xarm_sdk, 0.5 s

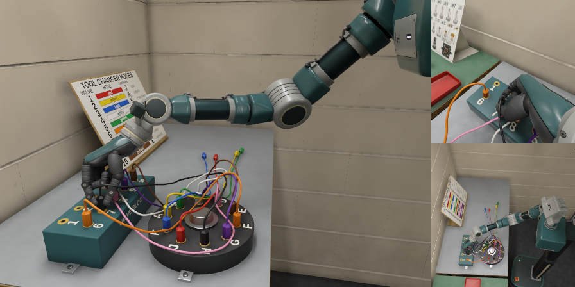R 621 136 95, -17 43 -88, 92 39 1, 1, tips 17 35 124, 16 59 124, 7 44 66, -10 41 59, -22 40 54. Base. Camera 223 578 404, 31 -90 -32, -95 -32 1
arm.set_servo_cartesian([620.7, 136.0, 94.8, 179.4, -27.8, 113.3])
arm.set_gripper_position(7)
arm.move_thumb(16.5, 35.3, 123.5)
arm.move_index(16.1, 58.6, 124.5)
arm.move_middle(6.8, 43.8, 66.2)
arm.move_ring(-10.0, 40.5, 58.9)
arm.move_little(-21.6, 40.3, 53.5)
base.move(0.0, 0.0, 0.0)

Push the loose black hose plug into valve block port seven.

arm.set_servo_cartesian([617.9, 133.4, 72.6, 180.0, -27.5, 113.0])
arm.set_gripper_position(0)
arm.move_thumb(19.4, 67.6, 108.0)
arm.move_index(22.1, 27.6, 108.5)
arm.move_middle(6.8, 44.8, 62.5)
arm.move_ring(-10.0, 42.3, 56.4)
arm.move_little(-21.6, 41.3, 51.6)
